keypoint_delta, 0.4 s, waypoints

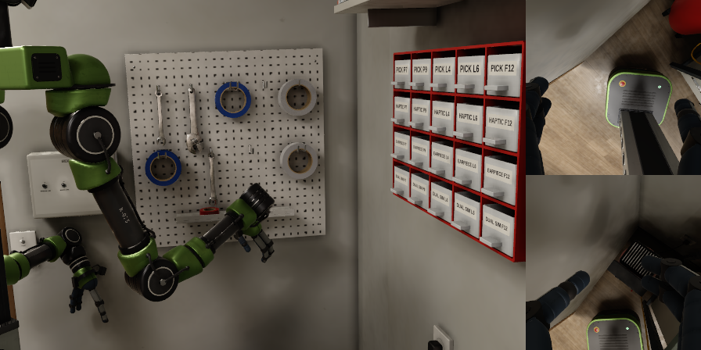R -39 529 1654, 20 88 44, 76 14 -63, 54, tips 0 -34 145, 12 37 147, -12 37 147. L -571 733 1722, 3 100 4, 80 0 -60, 126, tips 0 75 145, 12 -74 147, -12 -74 147. Camera 1678, -1 18 98, 100 4 0

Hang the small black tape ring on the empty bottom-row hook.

R525402539451473533527457576t500486501i500510500m500510500 L500500500
